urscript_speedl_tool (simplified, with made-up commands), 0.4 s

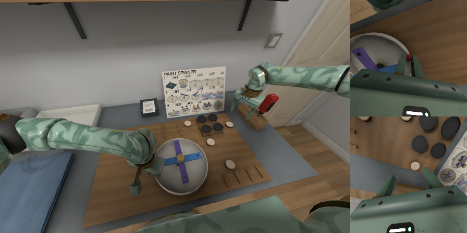R 335 432 428, 0 100 -1, -67 1 74, 73. L -95 483 152, 0 100 0, -95 0 32, 15. Base. Head -12 47. Camera 602, 0 73 68, 100 0 0

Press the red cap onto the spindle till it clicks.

right: speedl(in_tool([0.000, 0.000, 0.000, 0.00, 0.00, 0.00]), a=5)
right: rq_move(85)
left: speedl(in_tool([-0.164, -0.137, -0.082, -0.01, 0.00, 0.00]), a=5)
left: rq_move(254)
set_base([0.000, 0.000, 0.000])
set_head([0.00, 0.00])
